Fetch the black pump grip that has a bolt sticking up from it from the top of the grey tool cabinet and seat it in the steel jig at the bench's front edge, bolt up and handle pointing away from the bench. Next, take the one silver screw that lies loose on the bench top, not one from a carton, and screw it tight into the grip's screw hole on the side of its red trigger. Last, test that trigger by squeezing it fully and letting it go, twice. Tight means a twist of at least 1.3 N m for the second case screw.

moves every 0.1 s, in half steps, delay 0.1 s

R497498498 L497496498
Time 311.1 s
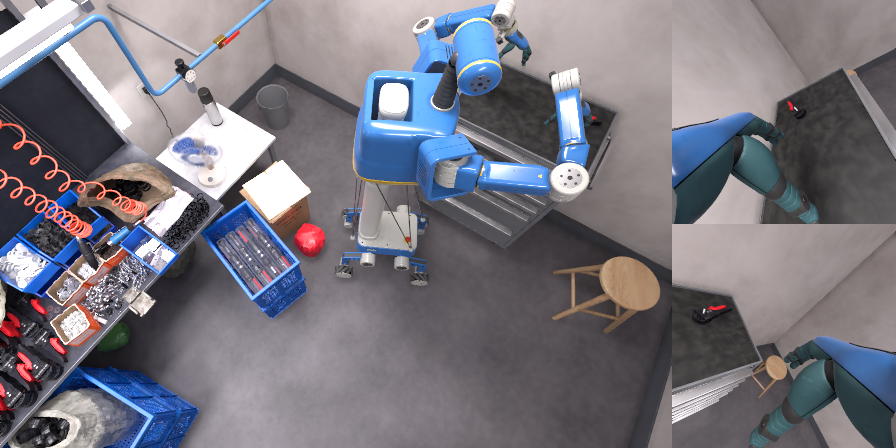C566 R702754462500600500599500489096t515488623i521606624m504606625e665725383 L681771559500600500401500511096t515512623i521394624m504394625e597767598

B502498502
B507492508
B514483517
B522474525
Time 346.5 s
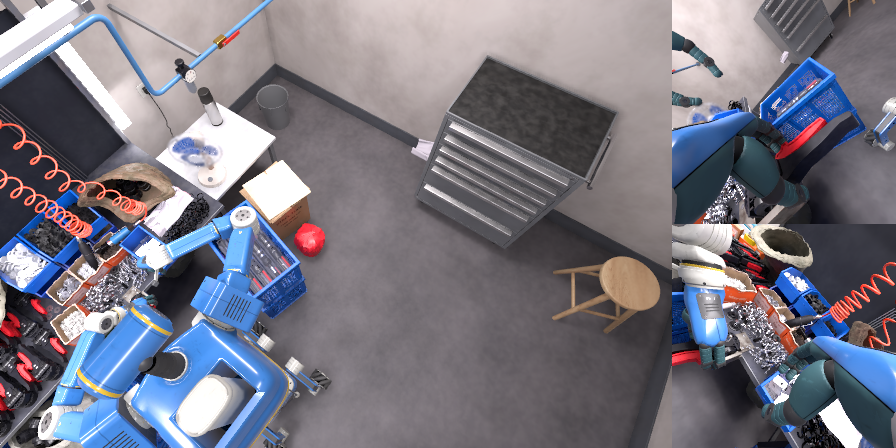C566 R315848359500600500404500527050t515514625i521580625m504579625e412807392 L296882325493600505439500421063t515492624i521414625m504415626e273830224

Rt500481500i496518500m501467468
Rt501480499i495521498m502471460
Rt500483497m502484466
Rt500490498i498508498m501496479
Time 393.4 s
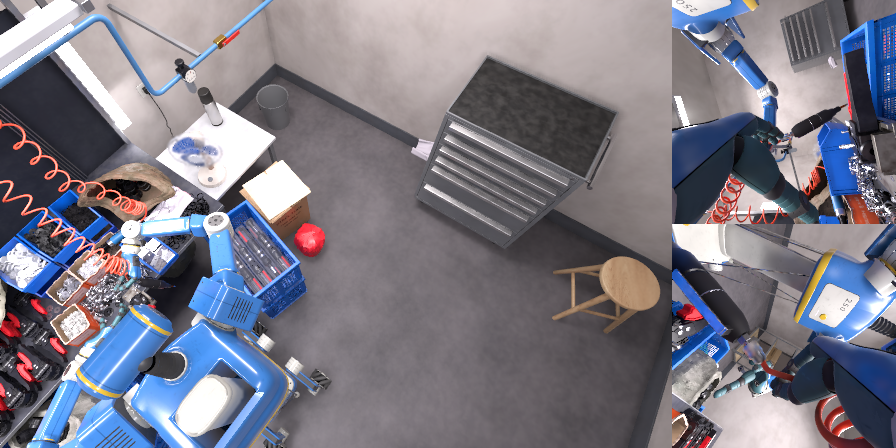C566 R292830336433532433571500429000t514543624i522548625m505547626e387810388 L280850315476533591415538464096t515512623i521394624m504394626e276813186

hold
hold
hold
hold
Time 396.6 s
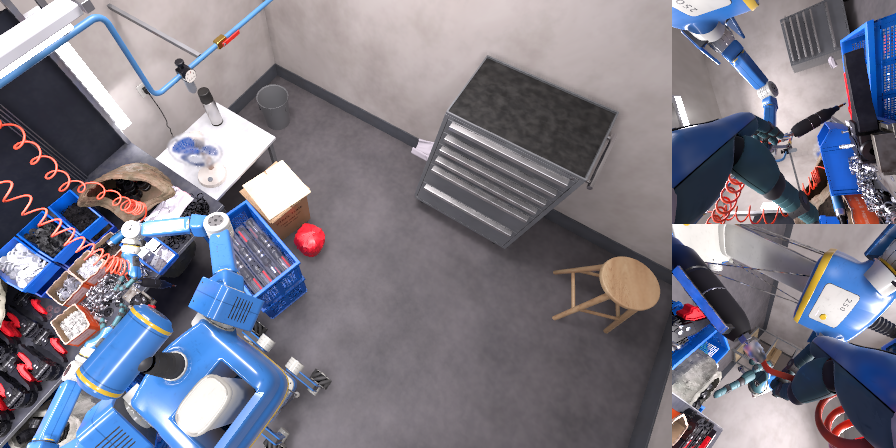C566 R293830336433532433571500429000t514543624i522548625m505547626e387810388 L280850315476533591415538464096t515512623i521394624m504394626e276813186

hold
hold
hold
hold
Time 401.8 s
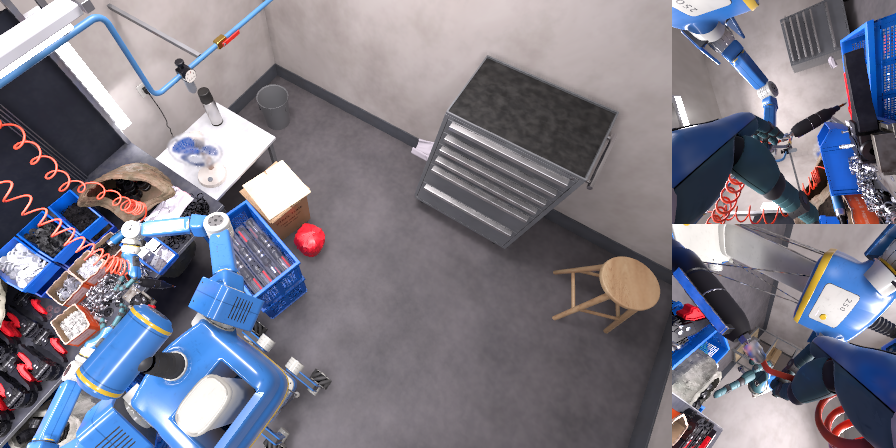C566 R292830336433532433571500429000t514543624i522548625m505547626e387810388 L280850315476533591415538464096t515512623i521394624m504394626e276813186

hold
hold
hold
hold
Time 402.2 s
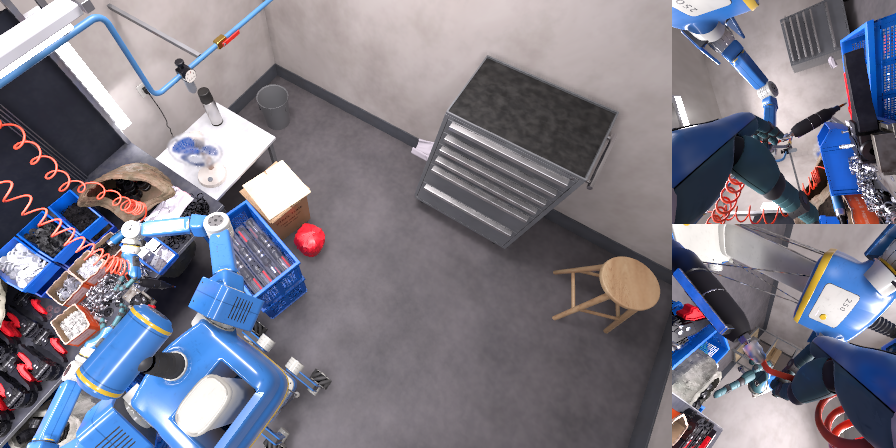C566 R292830336433532433571500429000t514543624i522548625m505547626e387810388 L280850315476533591415538464096t515512623i521394624m504394626e276813186

hold
hold
R504486498 L505494499505506503500
R504476498 L510490499510514506500
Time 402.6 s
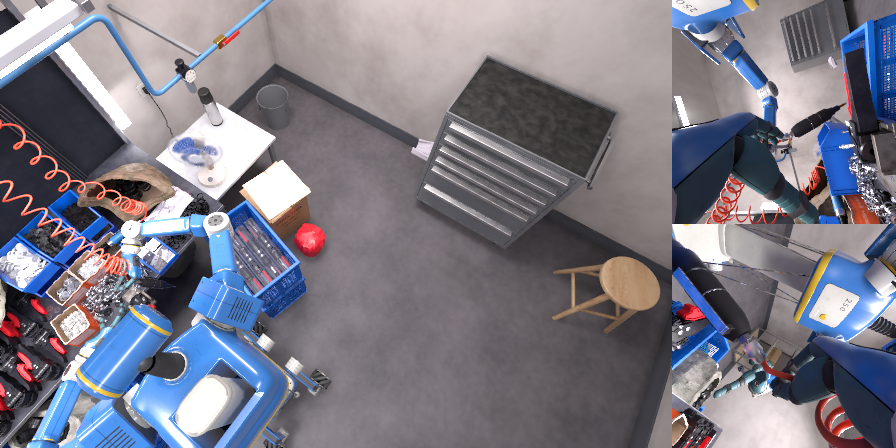C566 R293830336433532433571500429000t514543624i522548625m505547626e387810388 L280850315476532592415538464096t515512623i521394624m504394626e276813186

R502466497 L512488500514516508500
R500460496 L512488500514516508500
R500454493 L511488502513516505500
R500452493 L511488502513518505500
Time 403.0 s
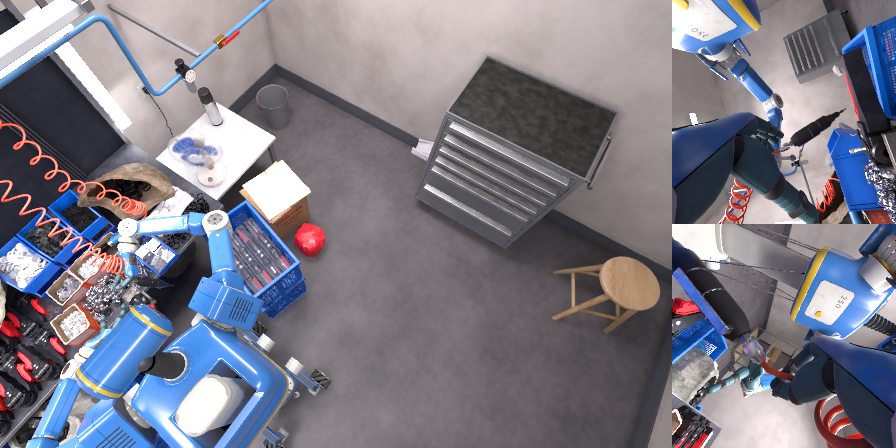C566 R292824336433532433571500429000t514543624i522548625m505547626e387808388 L282848315486523596409536478096t515512623i521394624m504394626e275814188

R500452493 L512488500512518507500
R498454492 L512490500514516508500
R496458491 L511488502514516508500
R494460487 L511488502512516507500
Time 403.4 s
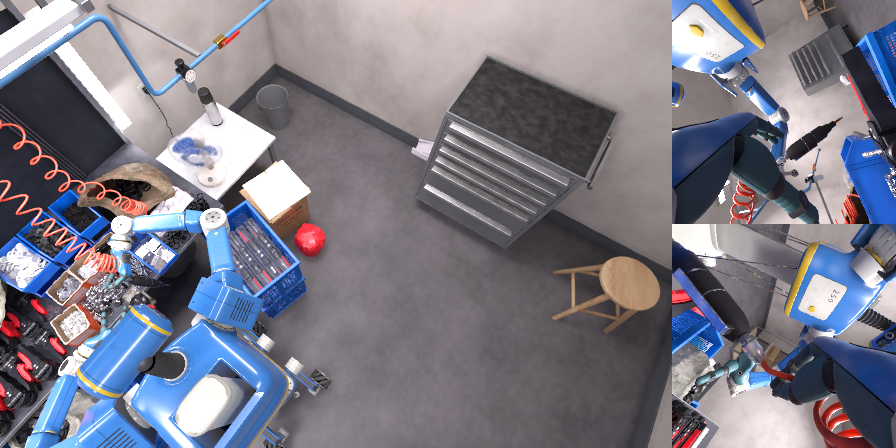C566 R291815334433532433571500429000t514543624i522548625m505547626e385804389 L285846316497513599406533493096t515512623i521394624m504394626e274815192

R490462482 L511488502512516507500
R487464478 L512490500513516505500
R485468475 L511488502513516505500
R484472472 L511488502512516507500
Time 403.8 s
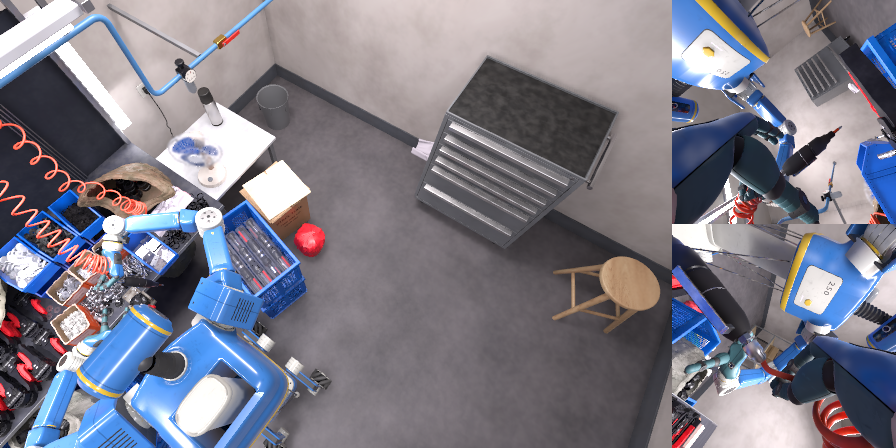C566 R288808331433532433571500429000t514543624i522548625m505547626e382801388 L287844316509504600405529507096t515512623i521394624m504394626e273817196

R482472471 L511488502514516508500
R482472471 L511488502514516508500
R485474475 L511488502514516508500
R489478479 L512488503512516507500
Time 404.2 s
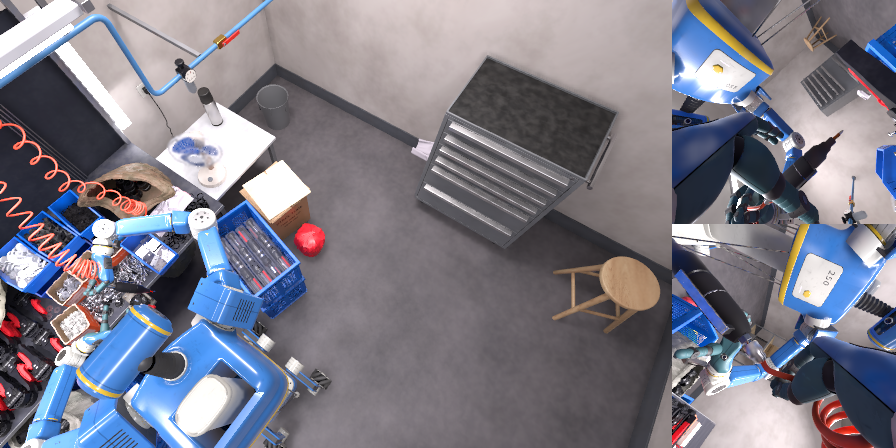C566 R283803324433532433571500429000t514543624i522548625m505547626e375798386 L289842317522494597405521523096t515512623i521394624m504394626e271819202

R493478484 L512488503512516507500
R496480491 L512488503513516505500
R500486496
hold
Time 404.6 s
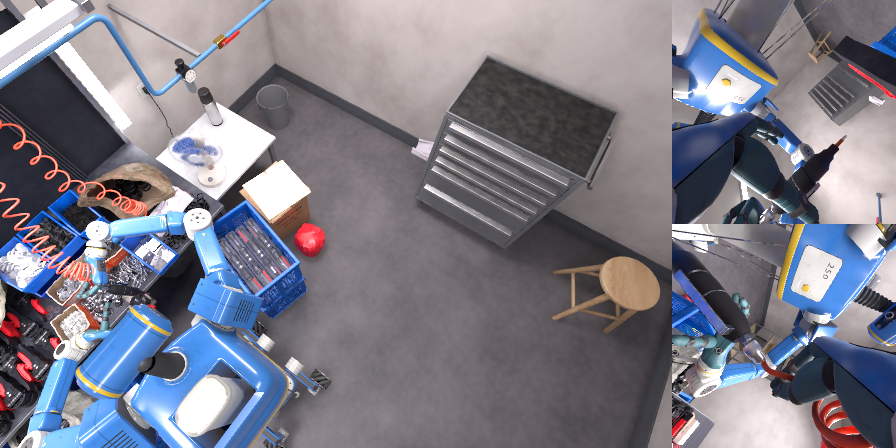C566 R281800322433532433571500429000t514543624i522548625m505547626e373797385 L291840318532487594407516534096t515512623i521394624m504394626e271820206

hold
hold
R505494499 L503496499
L503496499
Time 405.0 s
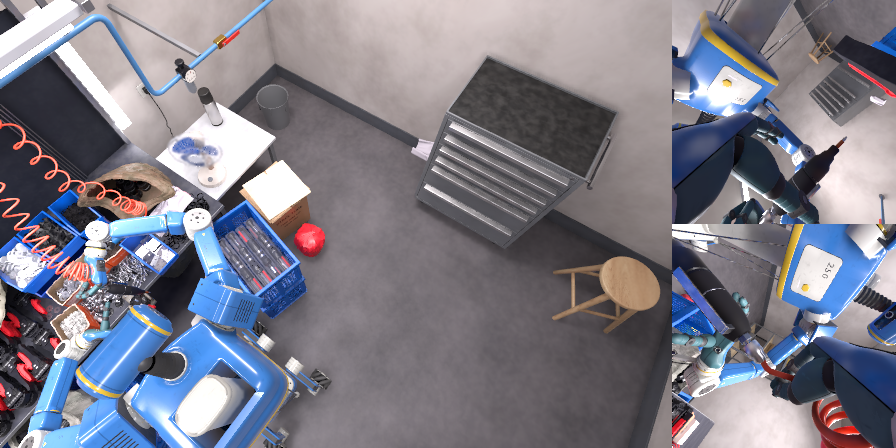C566 R281800322433532433571500429000t514543624i522548625m505547626e373797385 L291840318532487594407516534096t515512623i521394624m504394626e271820206

hold
hold
hold
hold
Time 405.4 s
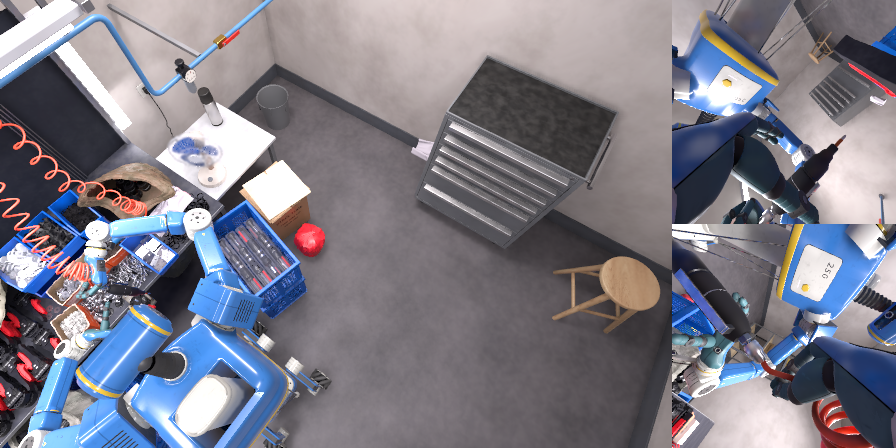C566 R281800322433532433571500429000t514543624i522548625m505547626e373797385 L291840318532487594407516534096t515512623i521394624m504394626e271820206

L504496498
hold
L504496498
hold
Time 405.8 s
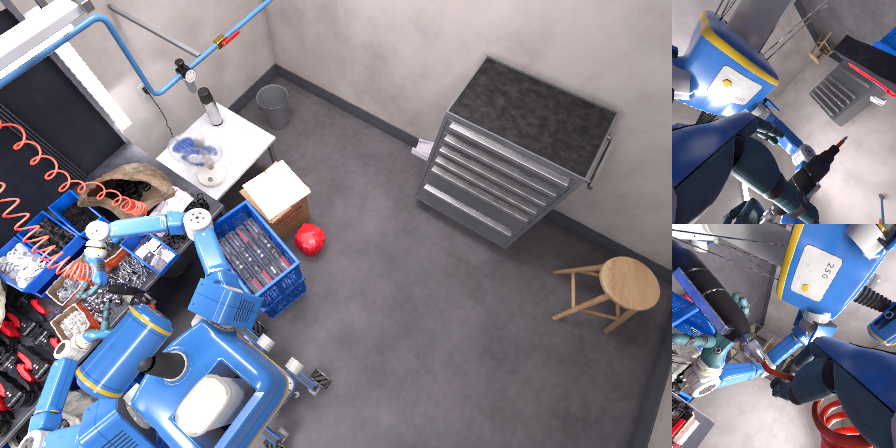C566 R281800322433532433571500429000t514543624i522548625m505547626e373797385 L291840317532487594407516534096t515512623i521394624m504394626e271820206

hold
hold
hold
hold
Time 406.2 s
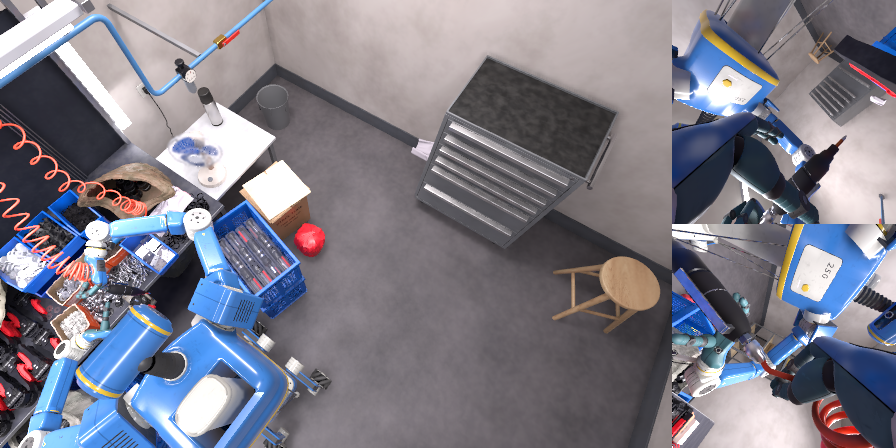C566 R281800322433532433571500429000t514543624i522548625m505547626e373797385 L291840317532487594407516534096t515512623i521394624m504394626e271820206

hold
hold
hold
hold
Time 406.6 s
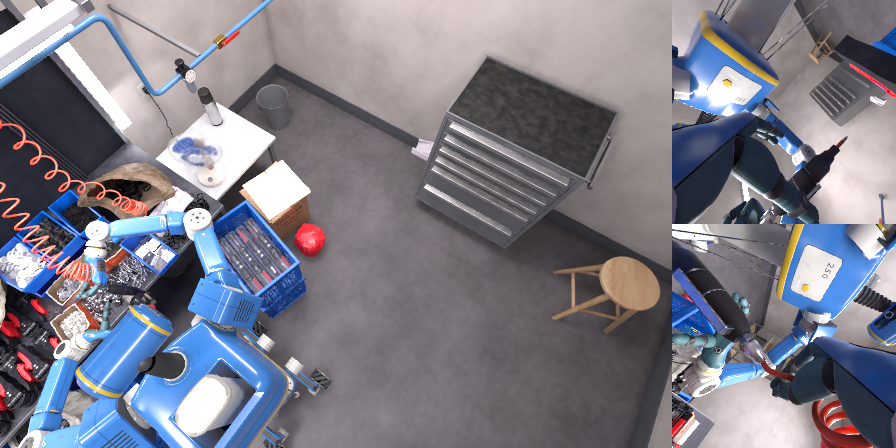C566 R281800322433532433571500429000t514543624i522548625m505547626e373797385 L291840317532487594407516534096t515512623i521394624m504394626e271820206

hold
hold
hold
hold
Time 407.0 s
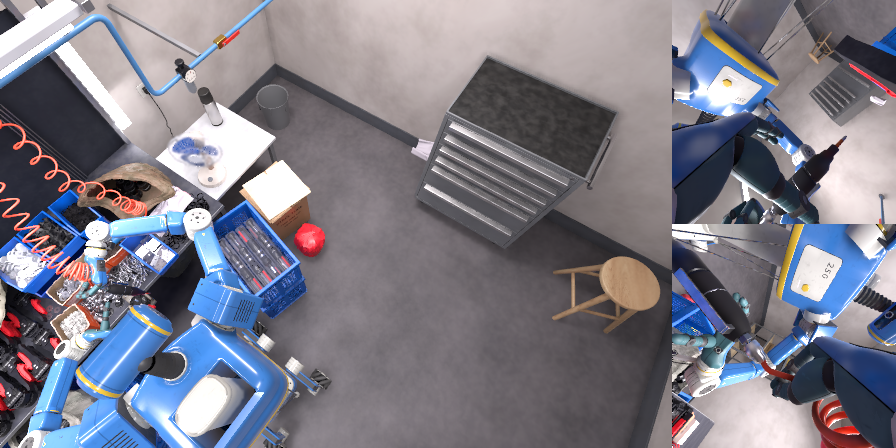C566 R281800322433532433571500429000t514543624i522548625m505547626e373797385 L291840317532487594407516534096t515512623i521394624m504394626e271820206

hold
hold
hold
hold
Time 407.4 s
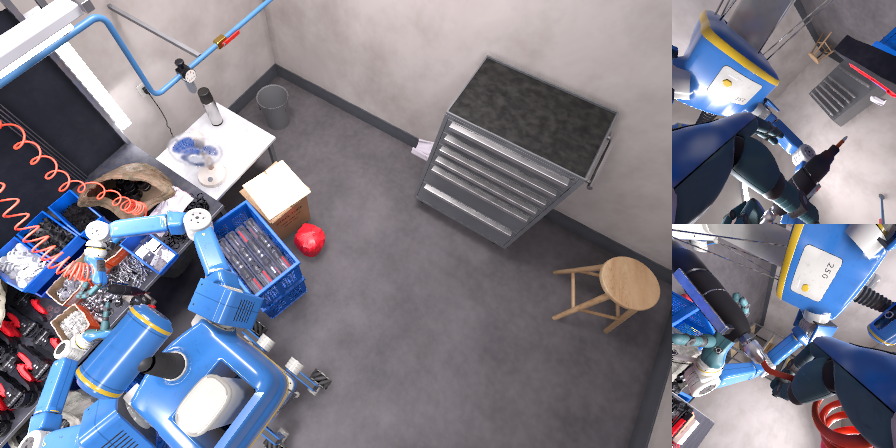C566 R281800322433532433571500429000t514543624i522548625m505547626e373797385 L291840317532487594407516534096t515512623i521394624m504394626e271820206

hold
hold
hold
hold
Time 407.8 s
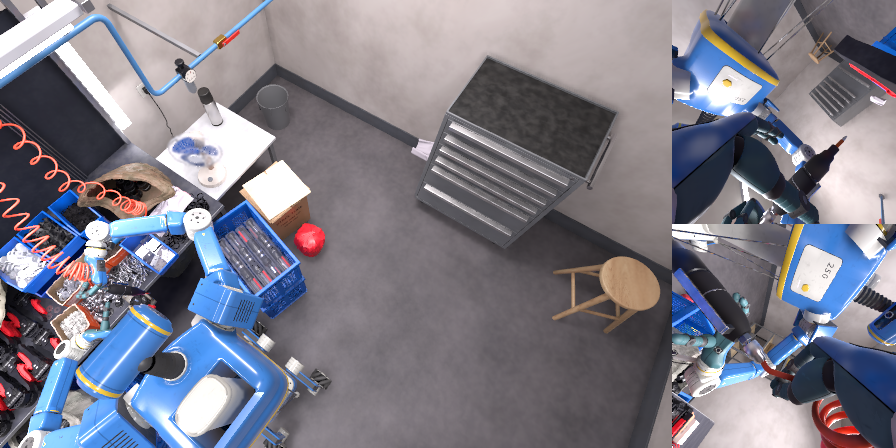C566 R281800322433532433571500429000t514543624i522548625m505547626e373797385 L291840317532487594407516534096t515512623i521394624m504394626e271820206

hold
hold
hold
hold
hold
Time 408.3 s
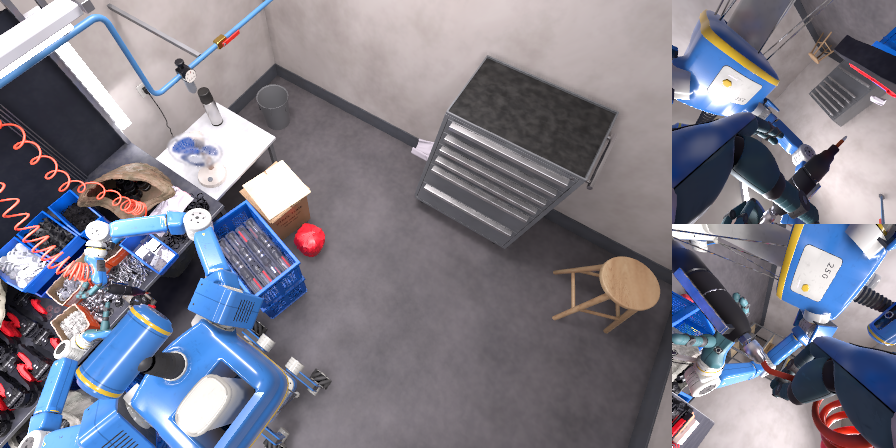C566 R281800322433532433571500429000t514543624i522548625m505547626e373797385 L291840317532487594407516534096t515512623i521394624m504394626e271820206

hold
hold
hold
hold
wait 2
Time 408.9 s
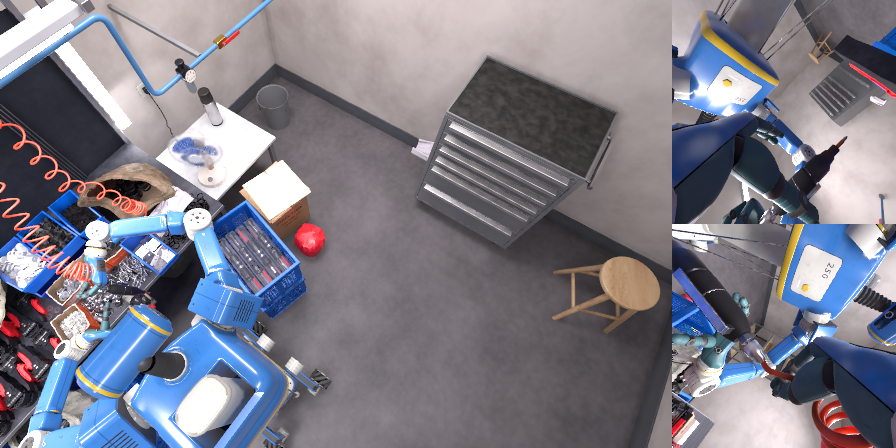C566 R281800322433532433571500429000t514543624i522548625m505547626e373797385 L291840317532487594407516534096t515512623i521394624m504394626e271820206

hold
hold
hold
hold
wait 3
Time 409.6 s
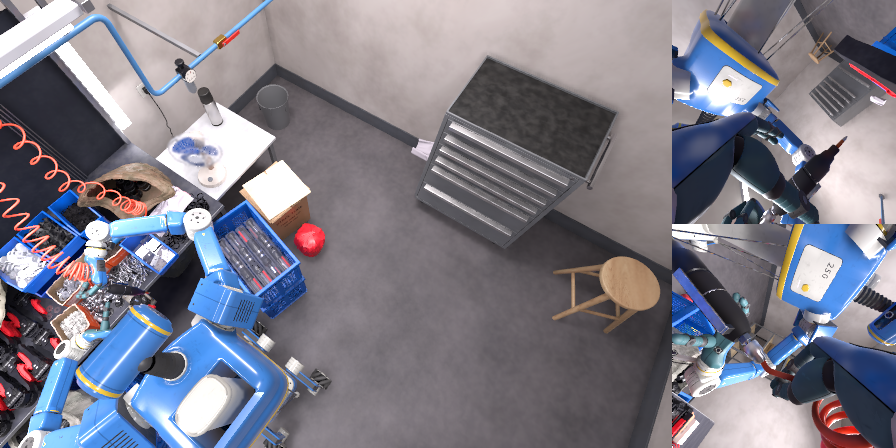C566 R281800322433532433571500429000t514543624i522548625m505547626e373797385 L291840317532487594407516534096t515512623i521394624m504394626e271820206

hold
hold
hold
hold
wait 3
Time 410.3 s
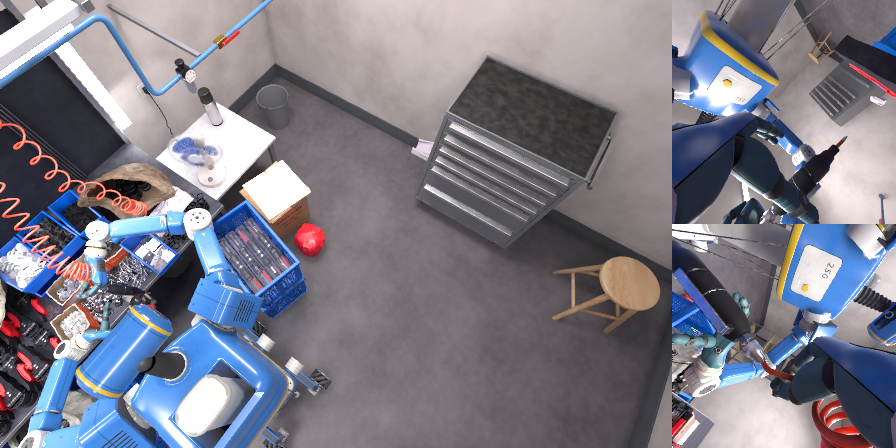C566 R281800322433532433571500429000t514543624i522548625m505547626e373797385 L291840317532487594407516534096t515512623i521394624m504394626e271820206

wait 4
R504488498 L509498512503504495500
R504482498 L515498525505506487500
R504478500 L519498535507506483500
R504478500 L519498535507504483500
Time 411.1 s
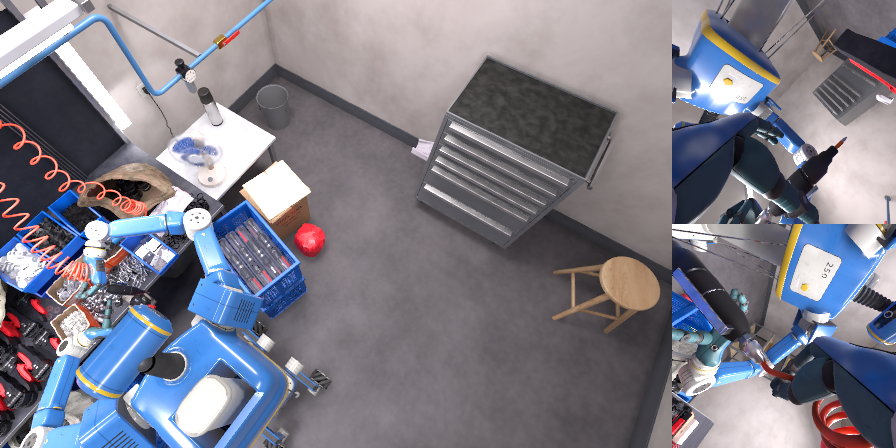C566 R281799322433532433571500429000t514543624i522548625m505547626e373796385 L293840320533484593409519536096t515512623i521394624m504394626e271822210

R504478500 L517496533507504483500
R505480499 L518494532506504485500
R504486498 L518492532e503512539
R504490498 L517490533e499502534
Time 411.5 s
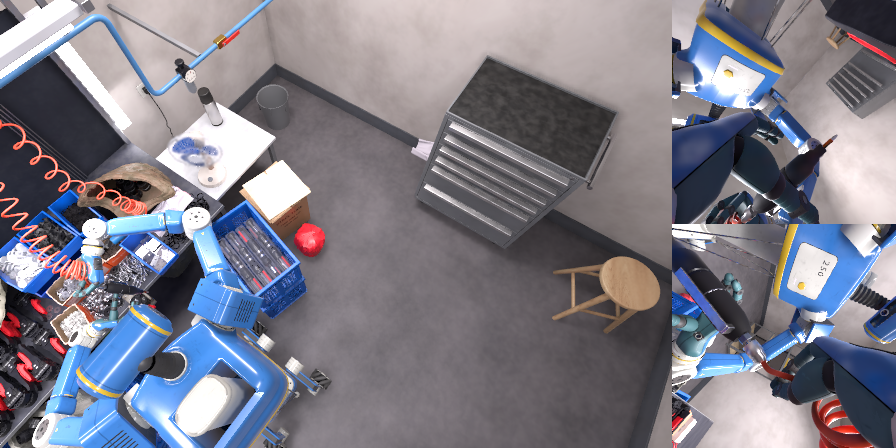C566 R281796322433532433570500429000t514543624i522548625m505547626e373795385 L296839327534475591413528540096t515512623i521394624m504394626e273829219

L515488534500500500500e500500532
L516488532
L517486533
L517486533
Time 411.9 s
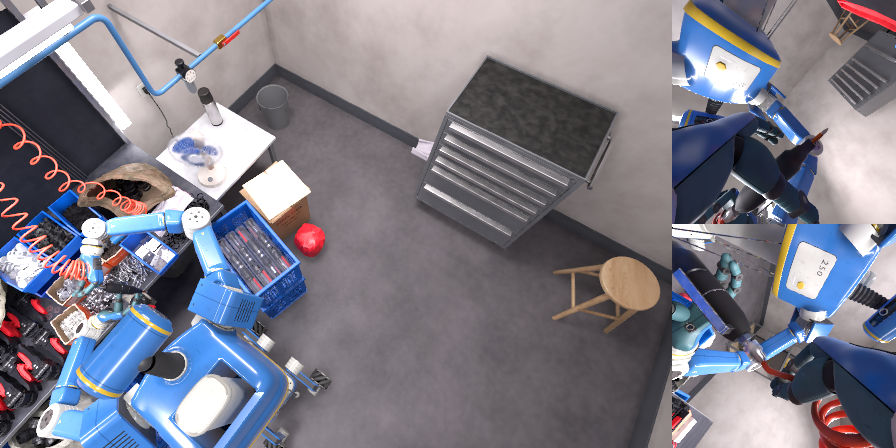C566 R281795322433532433571500429000t514543624i522548625m505547626e372795385 L299838335534474590414529541096t515512623i521394624m504394626e273829225

L514486531
L513488526
L512490523
L511490521
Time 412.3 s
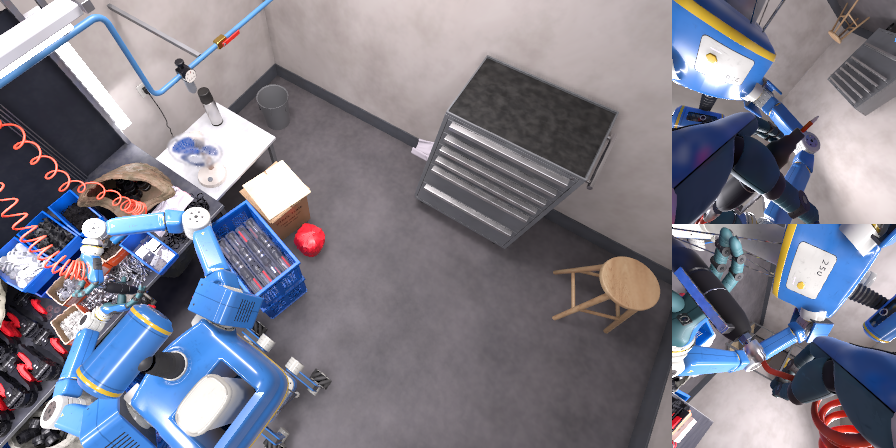C566 R281795322433532433571500429000t514543624i522548625m505547626e372795385 L301836342534474590414529541096t515512623i521394624m504394626e274830231

L510490518
L508492514
L507494509
hold
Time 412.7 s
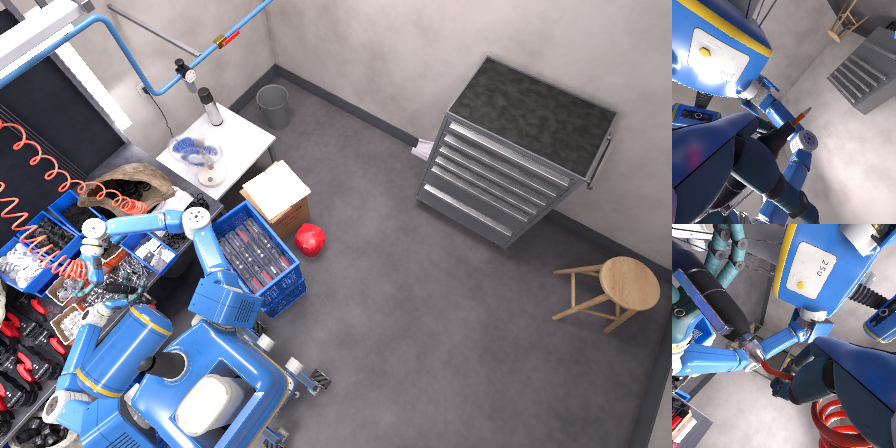C566 R281795322433532433571500429000t514543624i522548625m505547626e372795385 L303834346534474590414529541096t515512623i521394624m504394626e274830235

hold
hold
hold
hold
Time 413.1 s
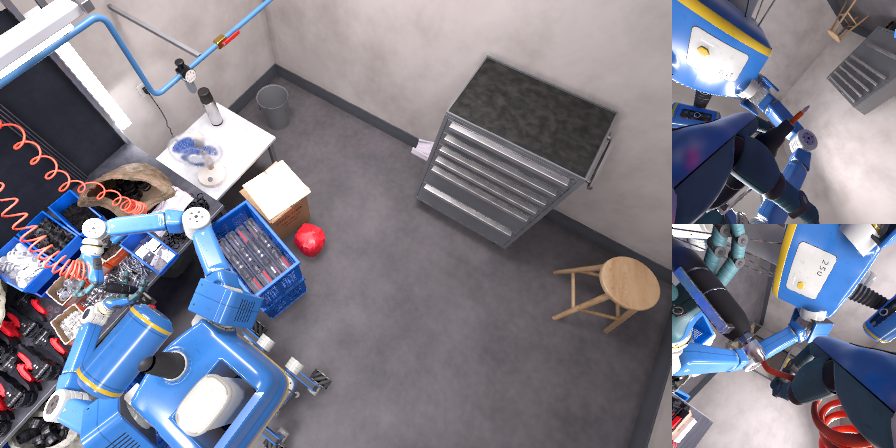C566 R281795322433532433571500429000t514543624i522548625m505547626e372795385 L303834346534474590413529541096t515512623i521394624m504394626e274830235

hold
hold
hold
hold
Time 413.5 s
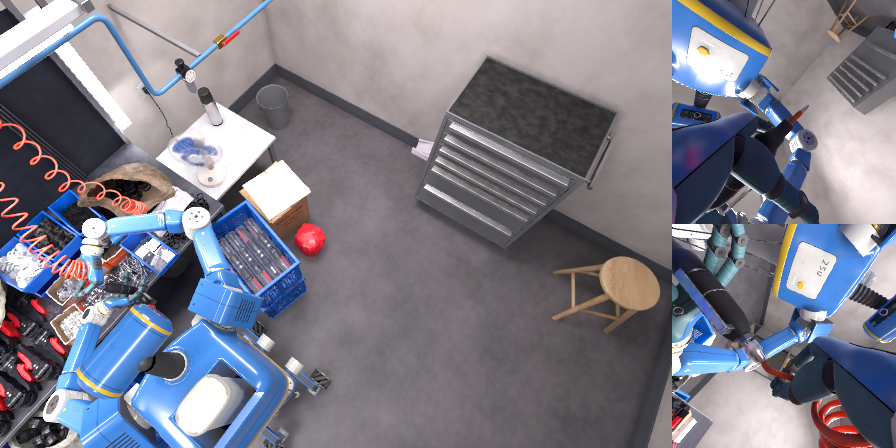C566 R281795322433532433571500429000t514543624i522548625m505547626e372795385 L303834346534474590413529541096t515512623i521394624m504394626e274830235

hold
hold
hold
hold
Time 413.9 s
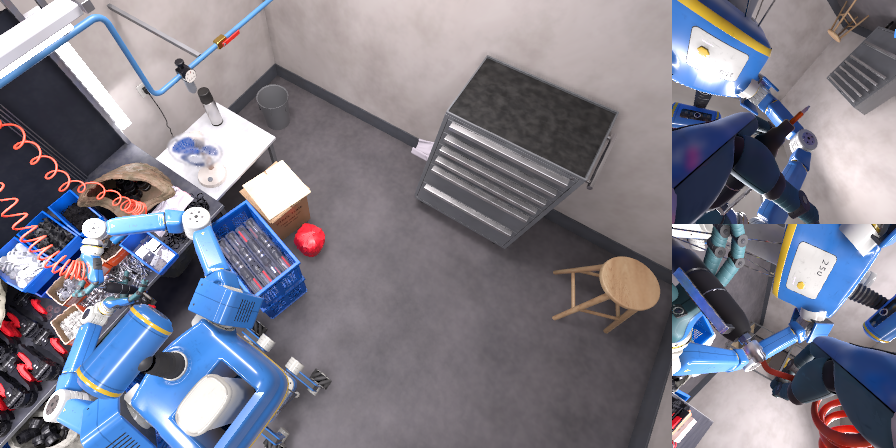C566 R281795322433532433571500429000t514543624i522548625m505547626e372795385 L303834346534474590413529541096t515512623i521394624m504394626e274830235

hold
L501494498
L499492497
hold
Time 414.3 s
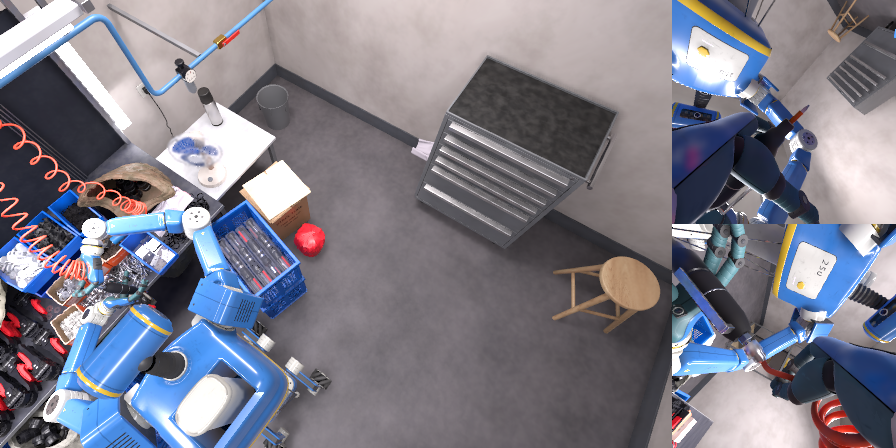C566 R281795322433532433571500429000t514543624i522548625m505547626e372795385 L303834346534474590413529541096t515512623i521394624m504394626e274830235

hold
hold
hold
hold
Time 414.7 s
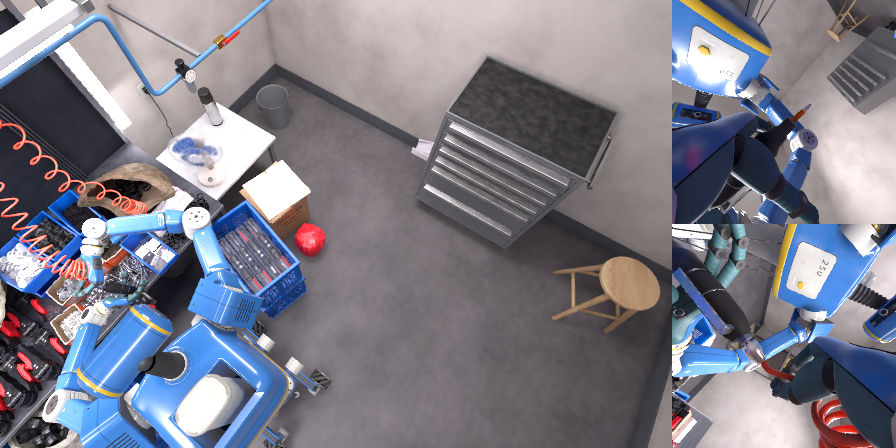C566 R281795322433532433571500429000t514543624i522548625m505547626e372795385 L303834346534474590413529541096t515512623i521394624m504394626e274830235

hold
Lt505497501i500499500
Lt529479502i501489495m500492499
Lt555450491i503475485m500481495
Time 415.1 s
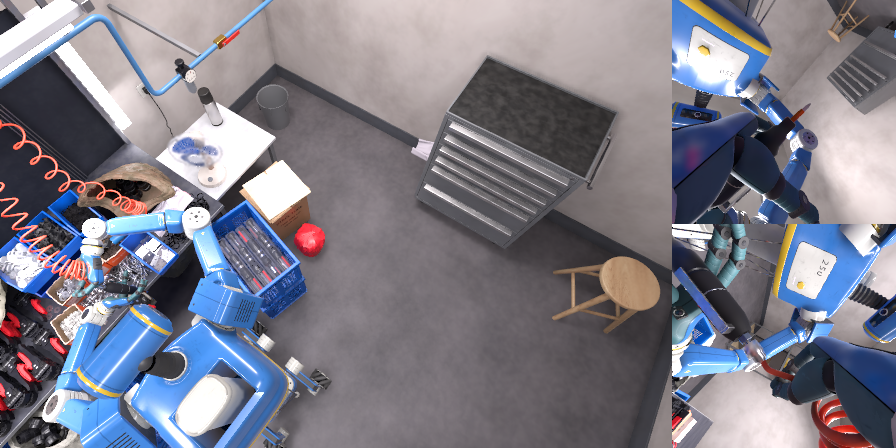C566 R281795322433532433571500429000t514543624i522548625m505547626e372795385 L303834346534474590413529541096t516512623i521393624m504394626e274830235

Lt555422471i505467475m500467487
Lt524410454i505473479m500463480
Lt489427458i503486487m500478487
Lt475455473i501494494m500488490
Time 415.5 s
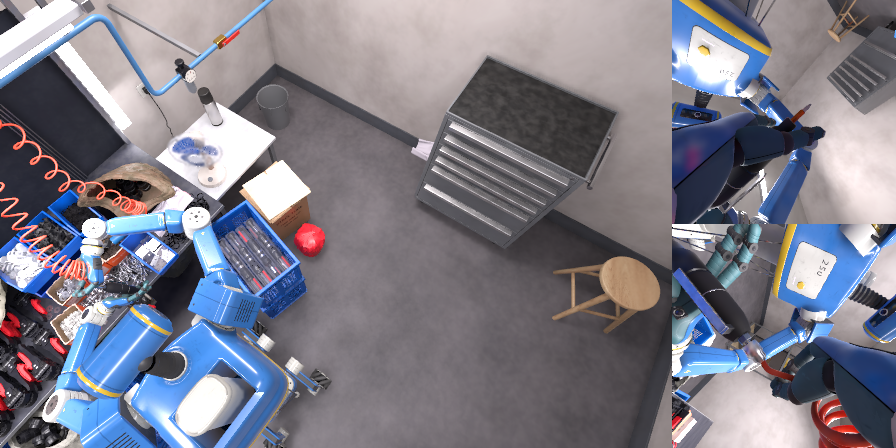C566 R281795322433532433570500429000t514543624i522548625m505547626e373795385 L303834346534474590414529541052t580426591i526362603m504356610e274830235

Lt481478487i500505504m500498498
Lt483487498i499545520m500522514
Lt477498509i496589506m501580514
Lt470509514i497593465m501606475
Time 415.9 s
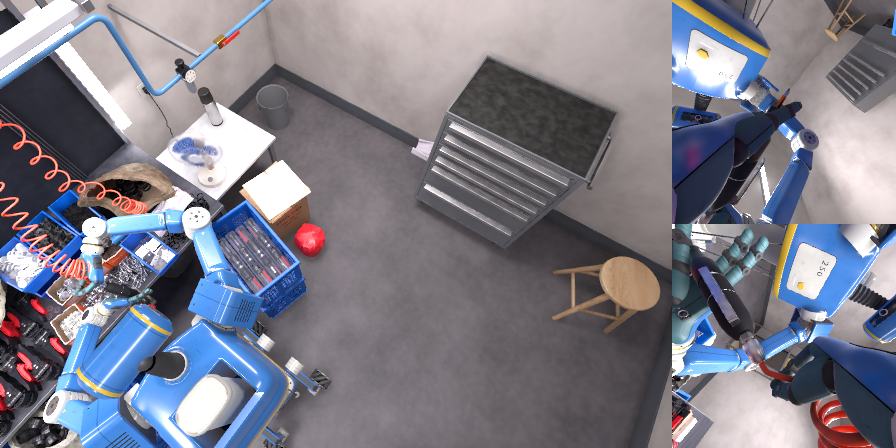C566 R281795323433532433570500429000t514543624i522548625m505547625e373795385 L303834346533472590413527540040t577416585i525367607m504355609e274830234

Lt463516513i498561448m501582446
R505496496 Lt473511506i499520457
Lt483507502i499501484
Lt495503500i500497488m500499488
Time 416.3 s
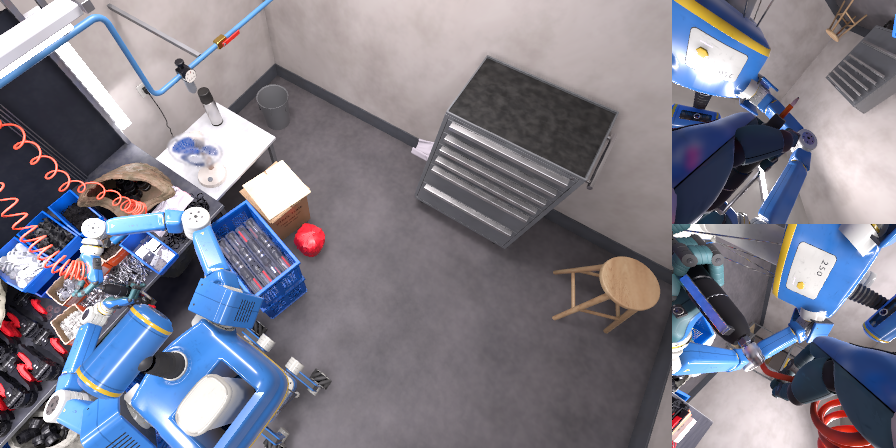C566 R281795322433532433571500429000t514543624i522548625m505547625e372794385 L303834346533474591413529540000t540431602i521461575m505461579e274830235

Lt498502500i499496489m500498488
Li499495488m500497487
Li499494488m501496486
Li500493487m501495486
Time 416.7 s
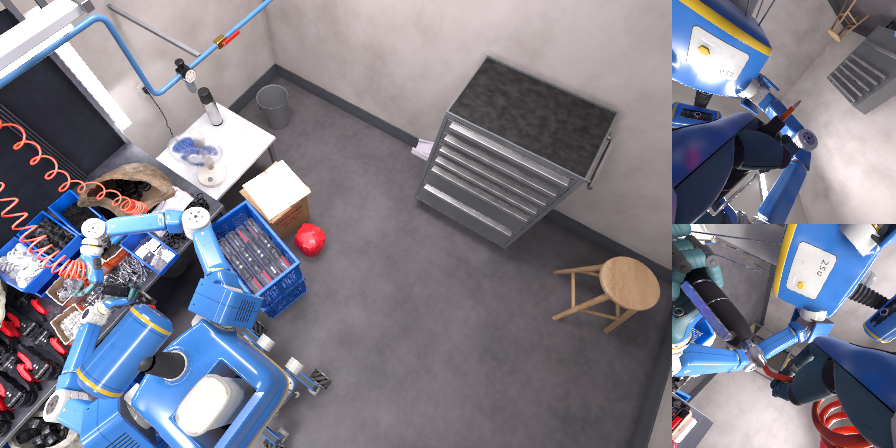C566 R281795322433532433571500429000t514543624i522548625m505547625e372794385 L303834347534474590414529541000t535434602i520463572m505464575e274830235

Li501493486m501494486
Li501492486m501493486
Li501492486m501493485
Lm501492484
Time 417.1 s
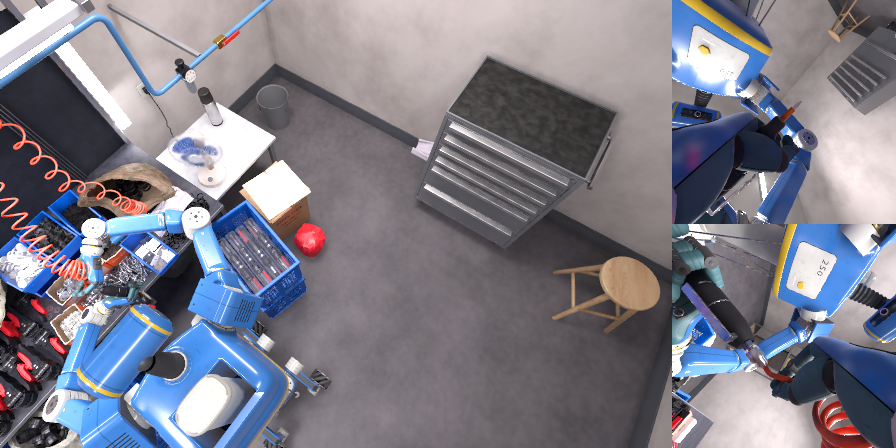C566 R281795322433532433570500429000t514543624i522548625m505547625e372794385 L303834346534475591414529541000t536435602i520463571m505464573e274829235

Li501492486
hold
Li501492486m501492484
Lt498499499
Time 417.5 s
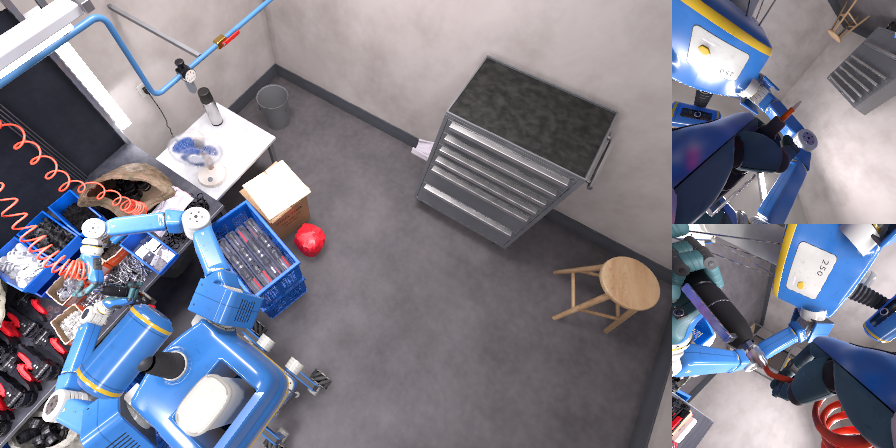C566 R281795322433532433570500429000t514543624i522548625m505547625e372794385 L303834346534475591414529541000t536435603i520463571m505465572e274829235

Li500492485
Lm500492484
hold
hold
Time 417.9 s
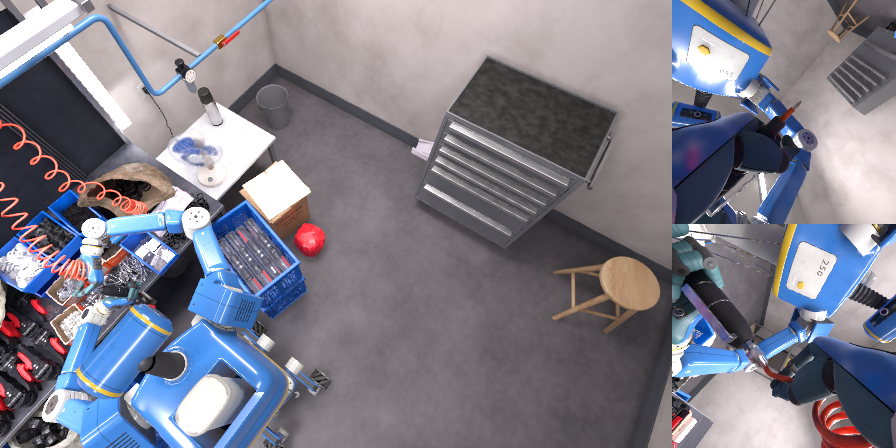C566 R281795322433532433570500429000t514543624i522548625m505547625e372794385 L303834346534475591414529541000t536436602i520464570m505465571e274829235

hold
hold
Lm501492484
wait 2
Li501492486
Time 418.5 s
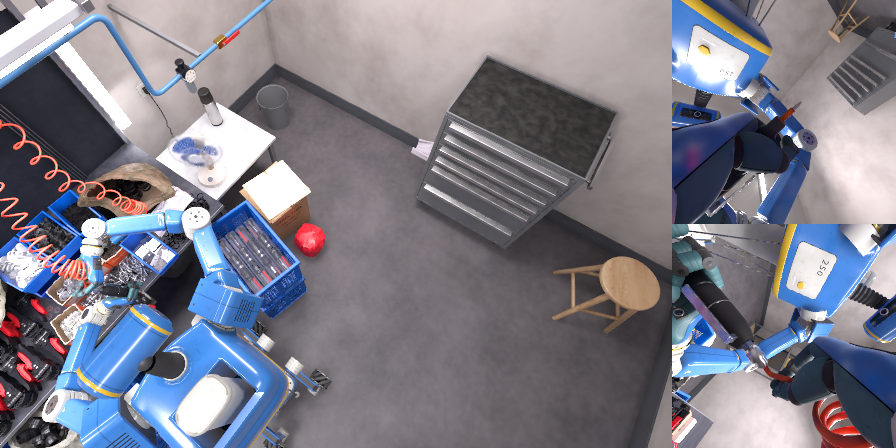C566 R281795322433532433570500429000t514543624i522548625m505547625e372794385 L303834346534475591414529541000t536436602i519464570m505466570e274829235

hold
hold
hold
hold
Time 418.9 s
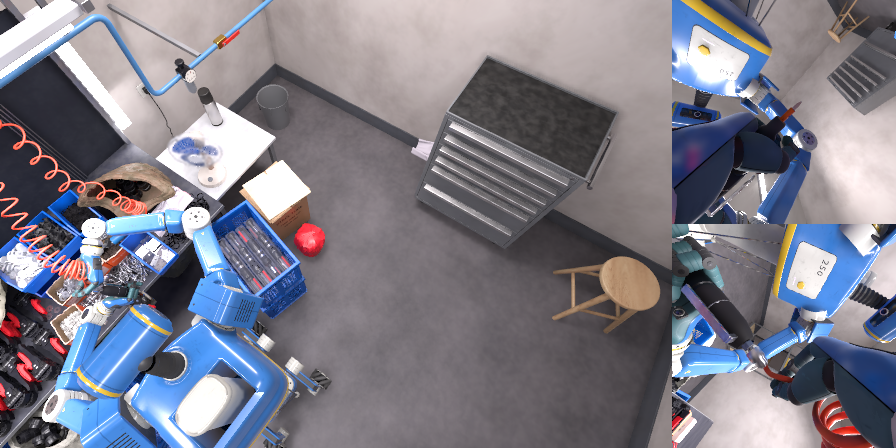C566 R281795322433532433570500429000t514543624i522548625m505547625e372794385 L303834346534475591414529541000t536436602i520464570m505466570e274829235

hold
hold
hold
hold
